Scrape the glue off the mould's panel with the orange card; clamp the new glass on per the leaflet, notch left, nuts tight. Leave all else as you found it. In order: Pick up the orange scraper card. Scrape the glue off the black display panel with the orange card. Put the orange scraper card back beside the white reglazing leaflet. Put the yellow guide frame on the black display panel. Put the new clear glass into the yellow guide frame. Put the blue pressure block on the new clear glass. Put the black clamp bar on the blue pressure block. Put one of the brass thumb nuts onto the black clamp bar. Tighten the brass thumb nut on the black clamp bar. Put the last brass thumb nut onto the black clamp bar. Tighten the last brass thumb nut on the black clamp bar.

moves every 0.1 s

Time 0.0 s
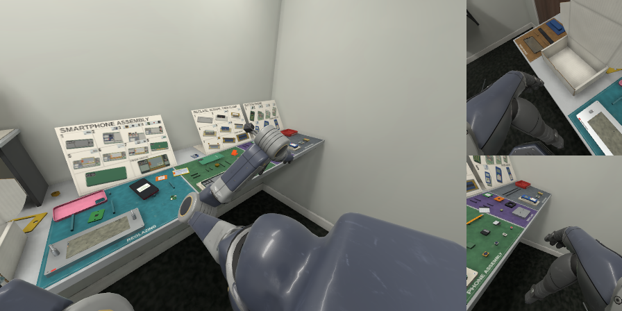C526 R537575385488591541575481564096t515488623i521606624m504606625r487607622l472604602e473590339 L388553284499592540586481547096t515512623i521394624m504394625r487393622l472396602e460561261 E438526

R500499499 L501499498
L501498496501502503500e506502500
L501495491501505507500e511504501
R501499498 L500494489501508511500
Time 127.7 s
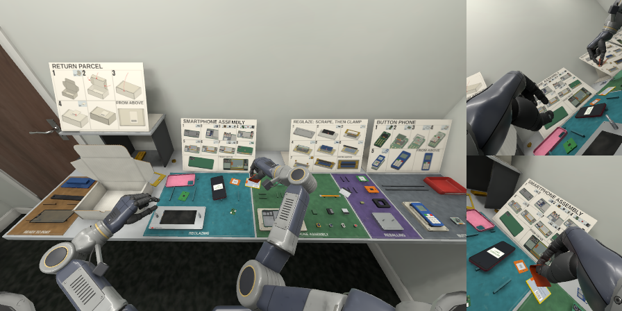C540 R521624366463588529463458583000t513536625i518544622m507545563r490543556l478542551e516621271 L430622329550558564465582455005t515468624i515439625m506456574r490460566l478461560e452637246 E500540

B497488507
B496479512
Rt507520493i503484491 B495471516
R505500499500501501500 B494464519
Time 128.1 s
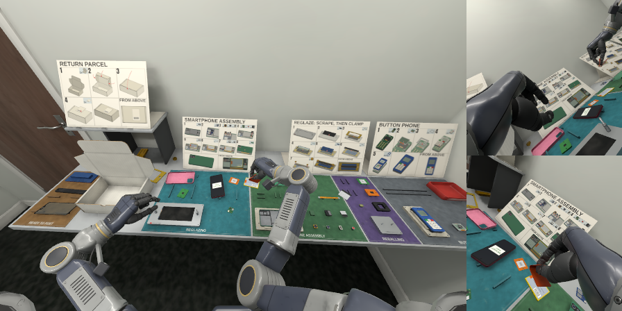C540 R521624366464588529463458583000t514536625i518544622m507545563r490543556l478542551e516621271 L431622329550558564465582455005t515468624i515439625m506456574r490460566l478461560e451637246 E500540

B494458522
B493452526
B492447530
B491442532
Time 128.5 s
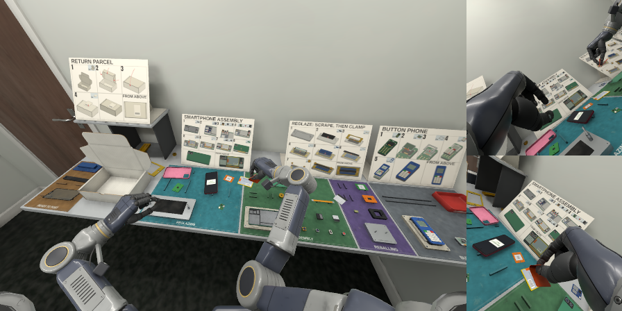C540 R521624366464588529464458583000t514536625i518544622m507545563r490543556l478542551e515621271 L431622329550558564465582455005t515468624i515439625m506456574r490460566l478461560e450637247 E500540

B491438534
B491435536
B490432537
B490430538
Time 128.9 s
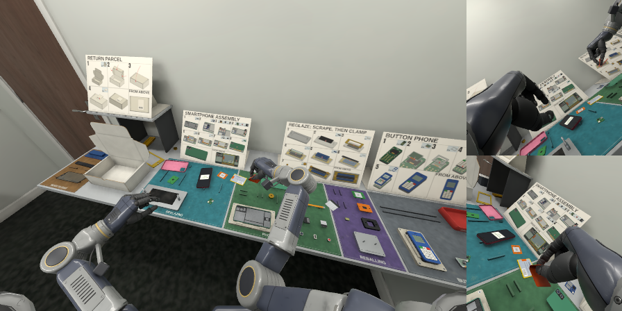C540 R521624367463588529464458583000t514536625i518544622m507545563r490543556l478542551e514621271 L431622329550558564465582455005t515468624i515439625m506456574r490460566l478461560e449637247 E500540

B490430539
B490430539
B490431538
B491433536
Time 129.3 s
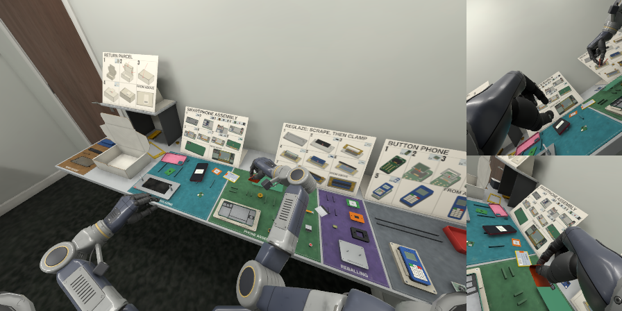C540 R520624367463588529464457583000t514536625i518544622m507545563r490543556l478542551e514621272 L430622330550558565465582455005t515468624i515439625m506456574r490460566l478461560e449637248 E500540

B491436535
B491440533
B492444531
B492449528
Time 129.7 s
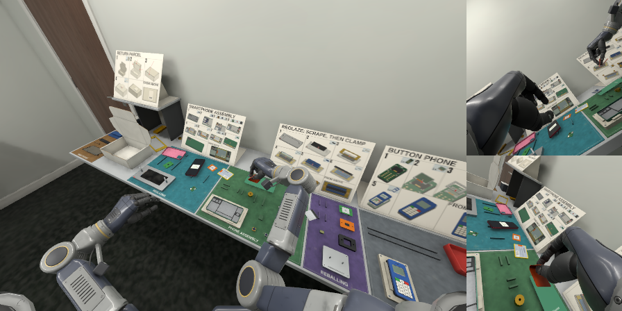C540 R520624367463588529464457583000t514536625i518544622m507545563r490543556l478542551e514621271 L430622330550558565465582455005t515468624i515439625m506456574r490460566l478461560e449637247 E500540

B493455525
B494461522
B495467518
B496475514
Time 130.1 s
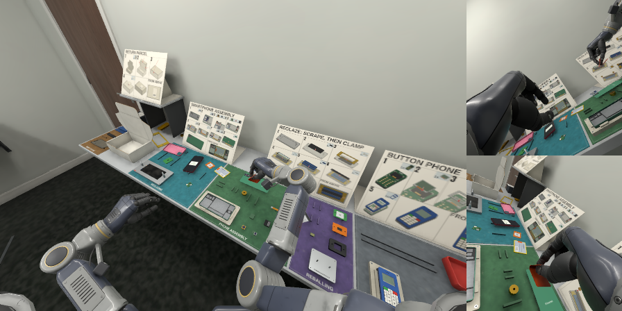C540 R520624367463588529464457583000t514536625i518544622m507545563r490543556l478542551e515621271 L430622329550558564464582455005t515468624i515439625m506456574r490460566l478461560e450637247 E500540

B497482510
B498490505
hold
hold
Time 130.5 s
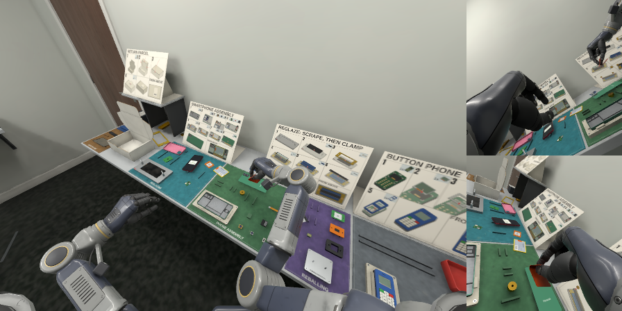C540 R520624367463588529464457583000t514536625i518544622m507545563r490543556l478542551e516621271 L430622329550558564465582455005t515468624i515439625m506456574r490460566l478461560e451637246 E500540

hold
hold
hold
R515506499500497500500
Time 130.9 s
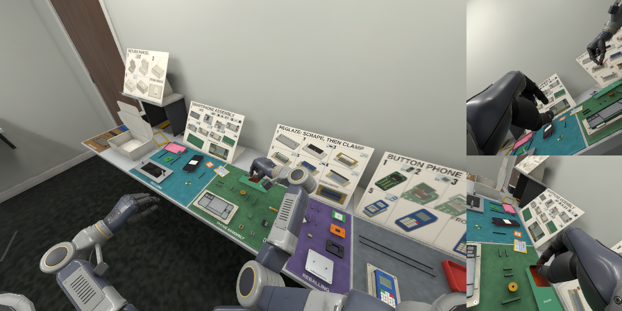C540 R521624366463588529463458583000t514536625i518544622m507545563r490543556l478542551e517621271 L430622329550558564465582455005t515468624i515439625m506456574r490460566l478461560e452637246 E500540

R528513499500494500500
R537519500501492501500
R541522500501490501500
R544522500500490501500e526495527
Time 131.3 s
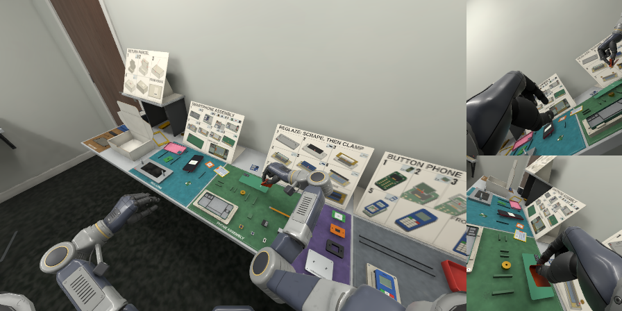C540 R537633366459588524453457577000t514536625i518544622m507545563r490543556l478542551e526622278 L430622329550558564465582455005t515468624i515439625m506456574r490460566l478461560e452637246 E500540

R544521500500490501500e528492528
R543522499500490500500e532492525
R543522499500491500500e536492523
R544522500500491500500e540490522
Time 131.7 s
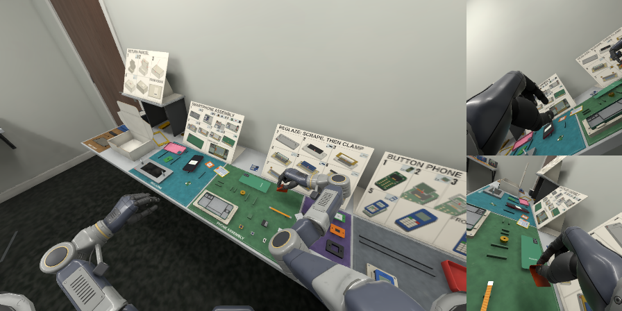C540 R556643366455588518443456569000t514536625i518544622m507545563r490543556l478542551e539619289 L430622329550558564465582455005t515468624i515439625m506456574r490460566l478461560e452637246 E500540

R542521500501491500500e543488520
R534517500501492500500
R524512499500494500500
R512506499
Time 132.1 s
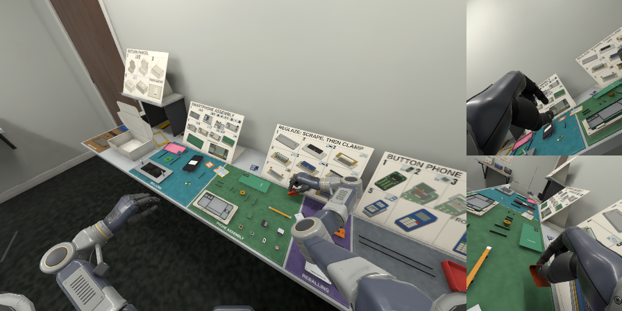C540 R569650366453587513436456562000t514536625i518544622m507545563r490543556l478542551e555614295 L430622329550558564465582455005t515468624i515439625m506456574r490460566l478461560e451637246 E500540

R504501499
hold
hold
hold
hold
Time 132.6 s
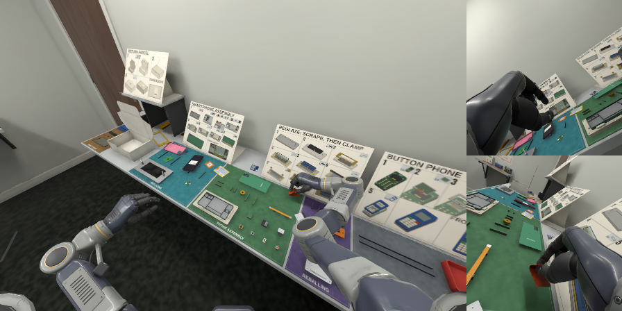C540 R569651367453587514436456562000t514536625i518544622m507545563r490543556l478542551e557614296 L430622329550558564465582455005t515468624i515439625m506456574r490460566l478461560e452637246 E500540

R498508499
R497517499
R498517499
R499512499
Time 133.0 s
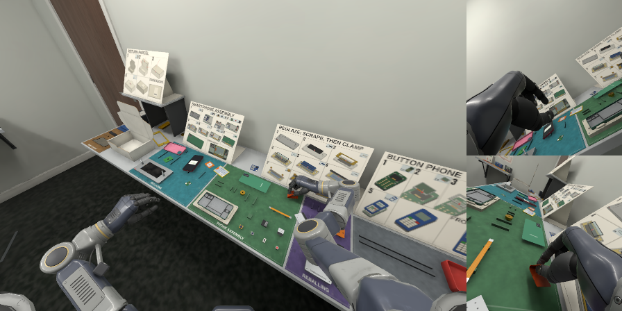C540 R569656367453587513436456563000t514536625i518544622m507545563r490543556l478542551e557615295 L430622329550558564465582455005t515468624i515439625m506456574r490460566l478461560e452637246 E500540

R500508499
R500506499
R500503499
R500501499
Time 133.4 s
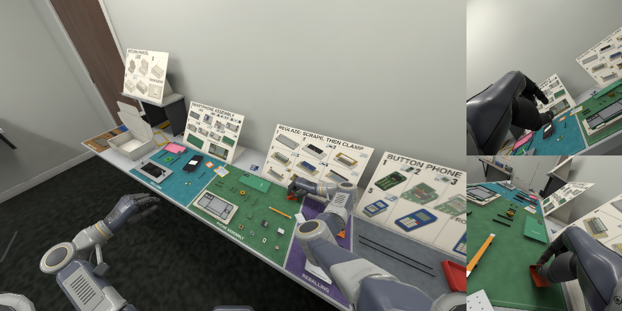C540 R569659367453587514436456563000t514536625i518544622m507545563r490543556l478542551e558615294 L430622329550558564465582455005t515468624i515439625m506456574r490460566l478461560e452637246 E500540

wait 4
R499499499
hold
hold
hold
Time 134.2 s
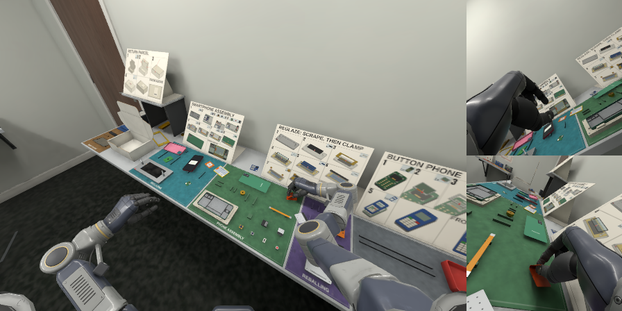C540 R568659367453587514436456563000t514536625i518544622m507545563r490543556l478542551e558615294 L430622329550558564465582455005t515468624i515439625m506456574r490460566l478461560e452637246 E500540

Rt503511497i501492496
Rt500501500i500499500
Rt500498500i499501500
Rt499497500i498502500
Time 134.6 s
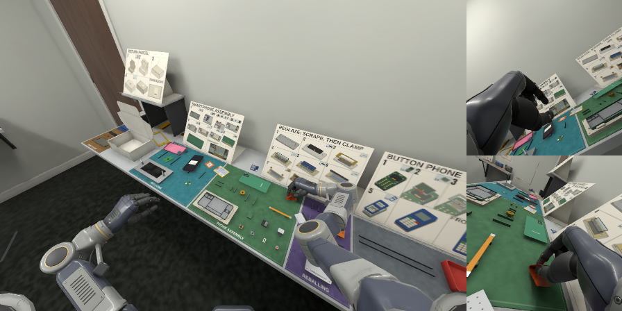C540 R568659367453587514436456563000t514534625i519545622m507545563r490543556l478542551e558615294 L430622329550558564465582455005t515468624i515439625m506456574r490460566l478461560e452637246 E500540

R500499499t500496500i500504500
Rt500493499i498511501m500499503r500499502l500499501
Rt501494499i497513502m500499507r500498506l501498505
Ri497511502m500498507r500499504l500499504
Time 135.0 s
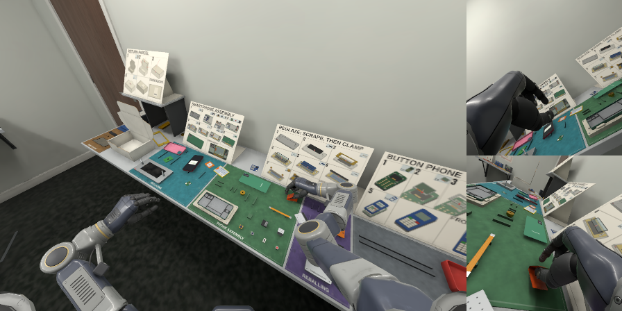C540 R568659367453587514436456563006t514530624i516557624m507544568r490541560l478540554e558615294 L430622329550558564465582455005t515468624i515439625m506456574r490460566l478461560e452637246 E500540

Rt501497500i498507502m500498504r500497504l501498504
Rt501498500i499504501m500499503r500498504l500499504
Rl501500504
Rt501499500i500502500m499500502
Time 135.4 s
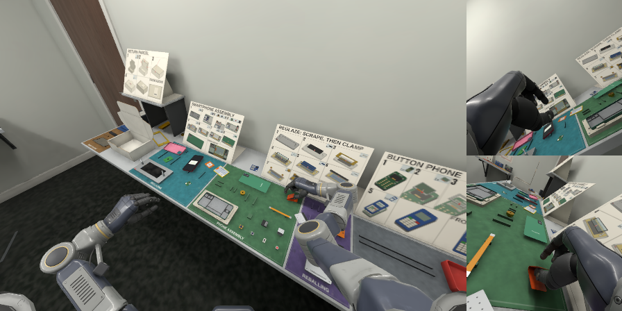C540 R568659367453587514436456563009t515528624i515562625m507543572r490539564l479539559e558615294 L430622329550558564465582455005t515468624i515439625m506456574r490460566l478461560e452637246 E500540

Rt501500501m499501502r500501502
Rl500500501
R502499498t500501501m500501501
R506499497
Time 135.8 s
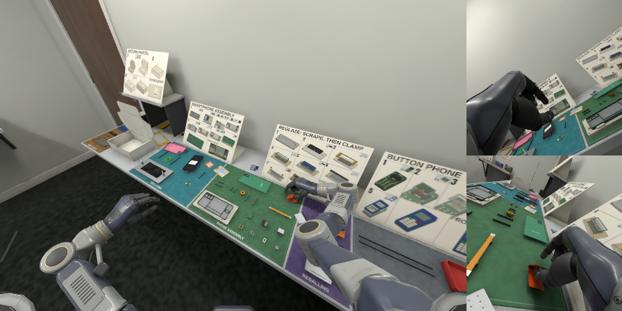C540 R569659366453587514436456563008t516530625i516563625m506543574r490540566l479539560e558615294 L430622329550558564465582455005t515468624i515439625m506456574r490460566l478461560e452637246 E500540

R510497495
R513493494
R514489494
R514486495
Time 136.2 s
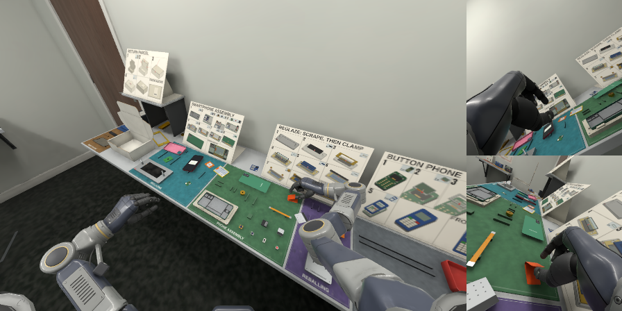C540 R575656364453587514436456563009t516530625i516563625m506544574r490540566l479539560e561614295 L430622329550558564465582455005t515468624i515439625m506456574r490460566l478461560e452637246 E500540

R512481495
R508473496t500501499
R504475498
R501487499t499500500
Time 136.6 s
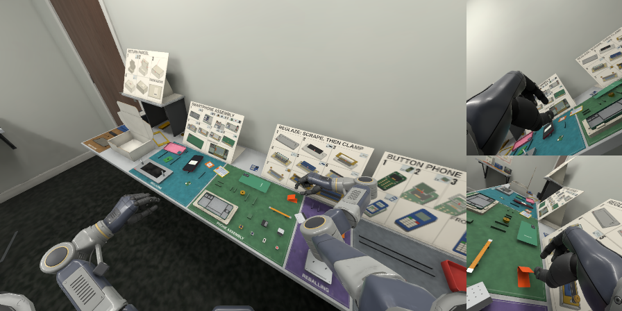C540 R578647363454587514436456563008t516531624i516563625m506544574r490540566l479539560e562613296 L430622329550558564465582455005t515468624i515439625m506456574r490460566l478461560e452637246 E500540

hold
hold
hold
hold
R493492487502501501500
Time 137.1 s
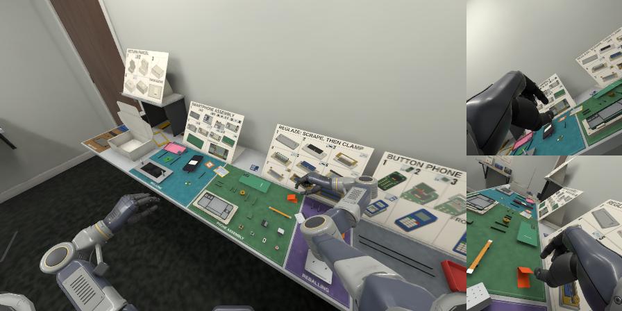C540 R578646363453587514436456563009t515530625i516563625m506544574r490540566l479539560e562612296 L430622329550558564465582455005t515468624i515439625m506456574r490460566l478461560e452637246 E500540

R485483475503502502500e473513491
R479477466504502503500
R477474461504503503500e471521477
R477474459505504503500e480529463
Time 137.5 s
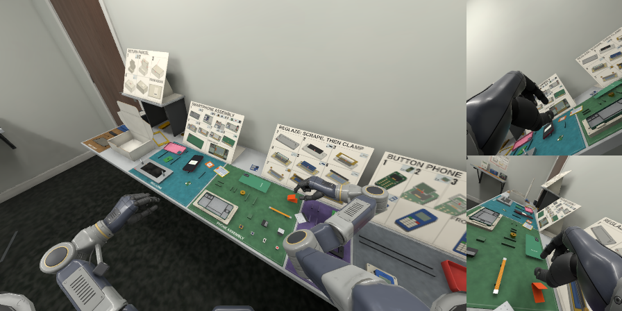C540 R569636348452585522440450563009t515530625i516563625m506544574r490540566l479539560e550620289 L430622329550558564465582455005t515468624i515439625m506456574r490460566l478461560e452637246 E500540

R476474459505503504500e487530455
R476474459506503505500e492528450
R476473459507504505500e497526443
R476474458507504505500e502523434
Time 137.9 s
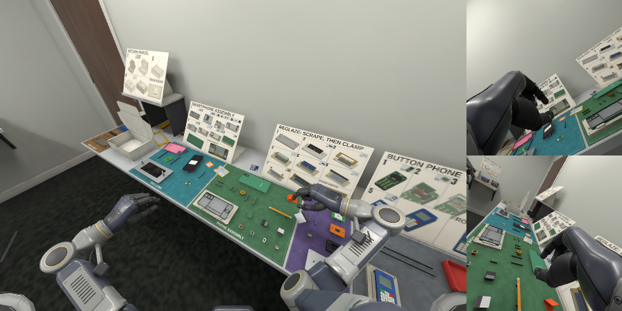C540 R559624332449579533447441561009t515530625i516563625m506544574r490540566l479539560e545632267 L430622329550558564465582455005t515468624i515439625m506456574r490460566l478461560e452637246 E500540

R476475459508505506500e506517426
R478477461509505506500
R482479464510506506500e518500411
R486482468512506506500e517488410
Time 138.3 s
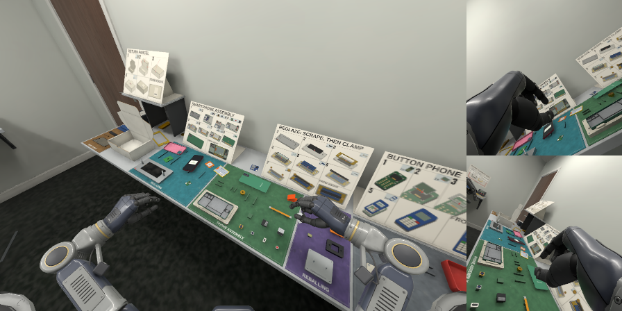C540 R550614316447570548456429556008t515530625i516563625m506544574r490540566l479539560e550637232 L430622329550558564465582455005t515468624i515439625m506456574r490460566l478461560e452637246 E500540

R491486472514508507500e507477416
R499491480515509507500e496474435
R509498490515509506500e489480461
R521507504511507504500e492497494
